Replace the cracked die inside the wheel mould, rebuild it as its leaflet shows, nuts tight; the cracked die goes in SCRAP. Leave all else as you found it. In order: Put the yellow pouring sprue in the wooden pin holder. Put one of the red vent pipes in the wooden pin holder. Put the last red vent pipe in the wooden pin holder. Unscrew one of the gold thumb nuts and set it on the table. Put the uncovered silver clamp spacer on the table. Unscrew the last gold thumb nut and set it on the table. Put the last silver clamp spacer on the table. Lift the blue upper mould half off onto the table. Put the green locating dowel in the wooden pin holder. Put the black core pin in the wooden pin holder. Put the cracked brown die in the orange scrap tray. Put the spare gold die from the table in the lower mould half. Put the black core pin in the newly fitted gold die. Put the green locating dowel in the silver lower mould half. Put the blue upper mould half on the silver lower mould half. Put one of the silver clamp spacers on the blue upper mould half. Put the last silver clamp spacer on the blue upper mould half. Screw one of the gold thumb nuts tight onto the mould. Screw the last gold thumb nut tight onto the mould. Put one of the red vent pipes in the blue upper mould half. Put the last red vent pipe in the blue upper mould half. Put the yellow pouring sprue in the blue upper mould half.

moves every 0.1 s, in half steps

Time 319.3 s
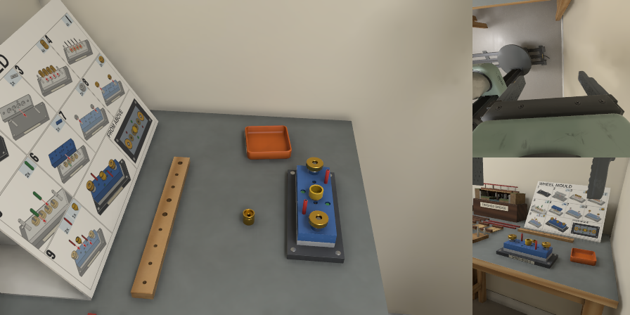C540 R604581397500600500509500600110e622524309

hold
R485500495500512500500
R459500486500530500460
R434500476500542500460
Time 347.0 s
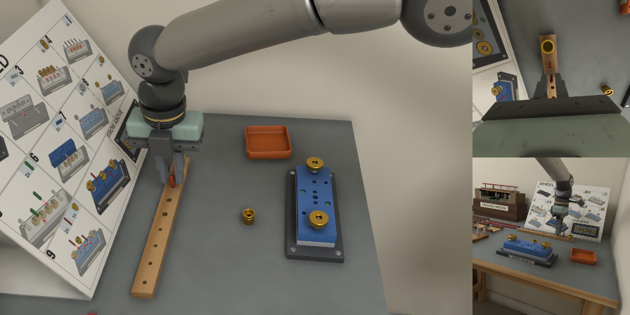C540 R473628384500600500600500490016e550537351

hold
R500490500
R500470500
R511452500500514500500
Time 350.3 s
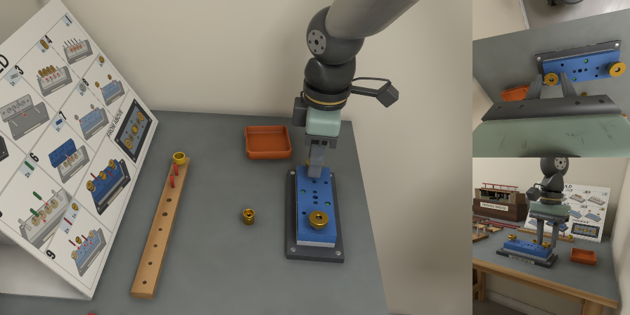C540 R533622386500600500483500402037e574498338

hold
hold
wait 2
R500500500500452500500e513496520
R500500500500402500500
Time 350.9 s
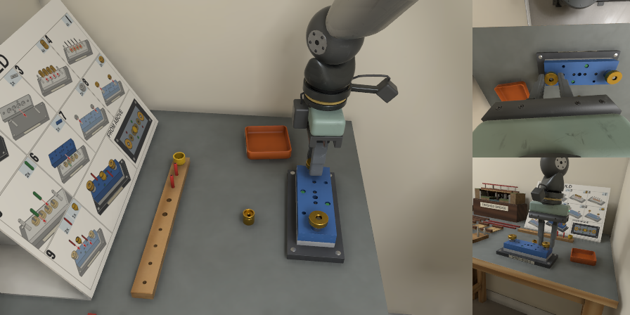C540 R533622386500600500508500400027e576497340

R500500500500386500500
R500500500500386500500
R500500500500386500500
R500500500500386500500
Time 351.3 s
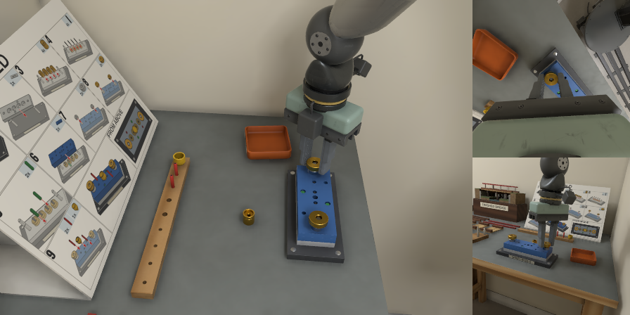C540 R533622386500600500582500442027e580496347

R500500500500386500500e524498535
R500500500500386500500
R499500501500388500500
R499500501500388500500
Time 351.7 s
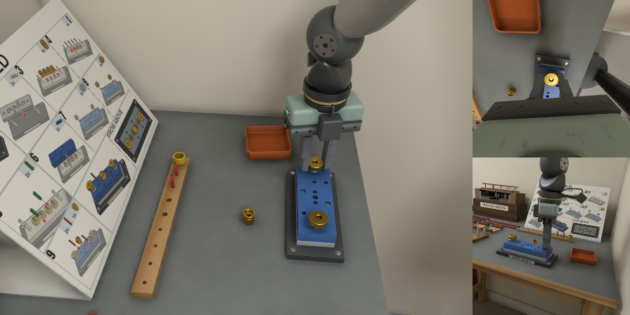C540 R533622386500600500597500525027e585496354

R499500501500386500500
R499500501500386500500
R499500501500386500500e526506536
R499500501500386500500
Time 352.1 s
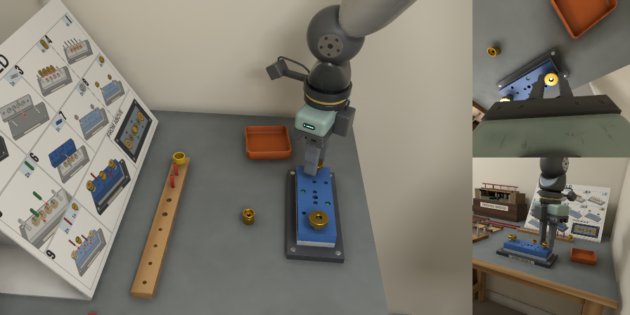C540 R533622386500600500542500591027e590497361

R499500501500388500500
R499500501500386500500
R499500501500386500500
R499500501500386500500e525514539
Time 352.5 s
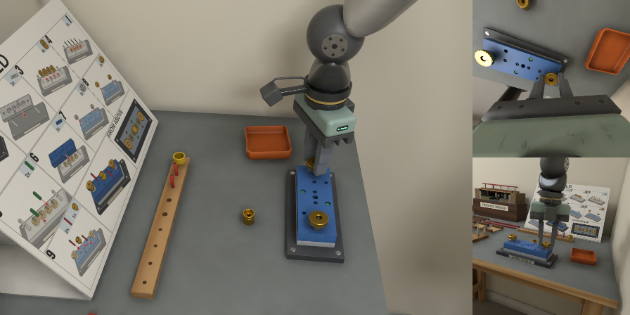C540 R533621386500600500457500590027e595499368

R500500500500386500500
R500500500500388500500
R500500500500388500500
R500500500500386500500e527524541
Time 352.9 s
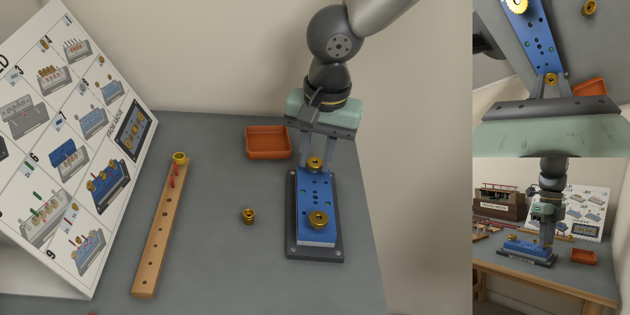C540 R533621386500600500403500525027e600503376

R500500500500386500500
R500500500500386500500
R500500500500386500500
R500500500500404500510
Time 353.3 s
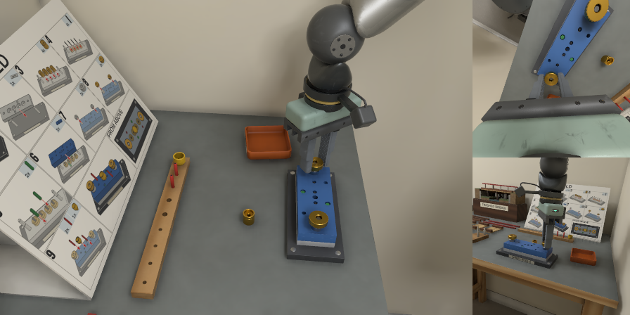C540 R533621386500600500418500443027e606509385

R500500500499484499507
R500500500499572499500e489486483
R499500499500610500500
R501500499500618500500
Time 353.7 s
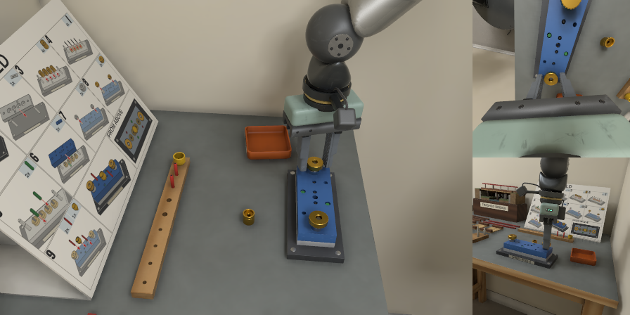C540 R533621386500600500400500491034e604507382

R500500500500618500500
R500500500500616500500
R500500500500616500500
R500500500500616500500e480482467
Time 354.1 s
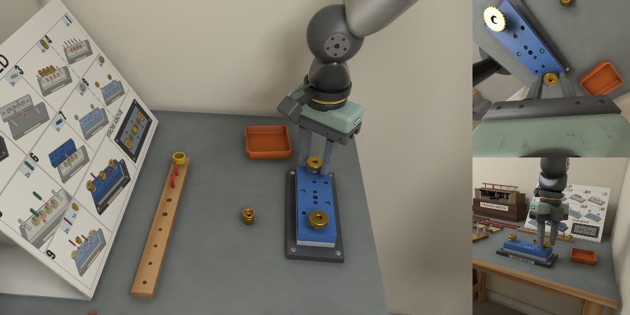C540 R533621386500600500431500572034e598501373

R500500500500616500500
R500500500500616500500
R499500499500616500500
R500500500500616500500
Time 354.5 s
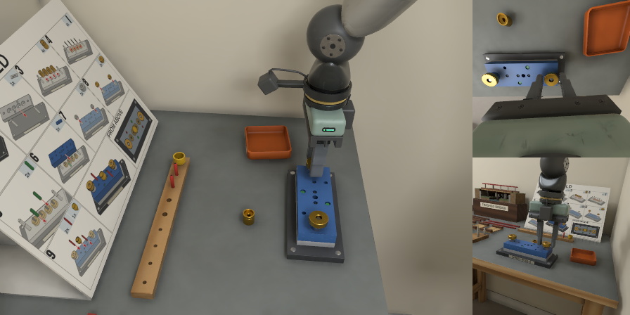C540 R533622386500600500513500599034e593498365

R500498500500616500500e480492470
R500500500500616500500
R501500501500616500500
R500500500500618500500
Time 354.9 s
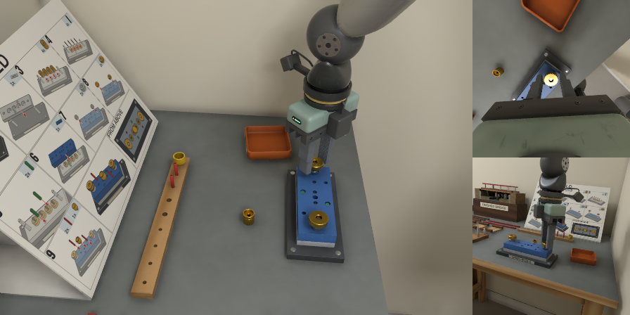C540 R533621386500600500586500552034e588496358

R499500499500618500500
R500500500500616500500
R500500500500616500500
R500500500500616500500e481500474
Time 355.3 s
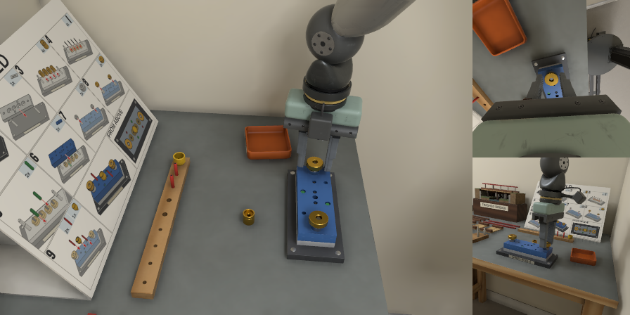C540 R533621386500600500594500465034e583496350

R500500500500616500500
R500500500500616500500
R500500497500616500500
R500500500500600500466
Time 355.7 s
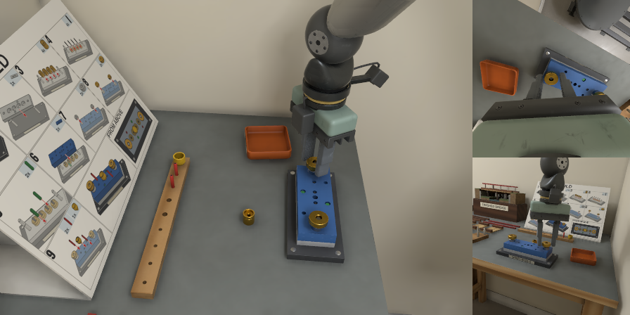C540 R533621386500600500533500405034e578497344

R501500501500516500500
R500500500500428500500
R500500500500390500500
R501500501500382500500e527496538
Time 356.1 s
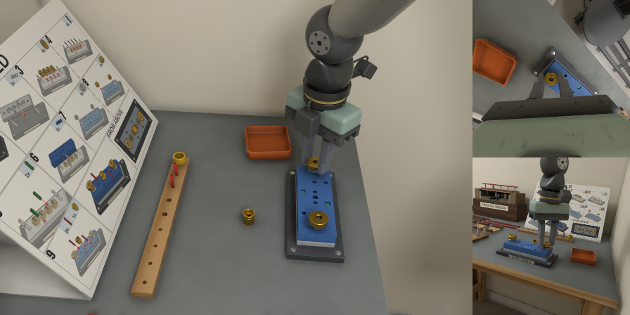C540 R533621386500600500574500433027e580496345

R501500501500382500500
R500500503500384500500
R499500501500384500500
R499500501500384500500
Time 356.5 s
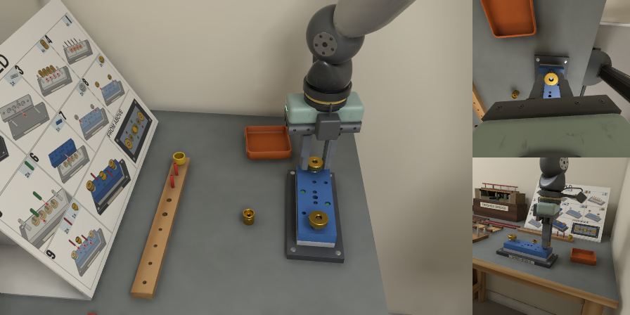C540 R533621386500600500599500516027e585496353

R499500501500382500500
R499500501500382500500e525506539
R499500501500384500500
R499500501500384500500
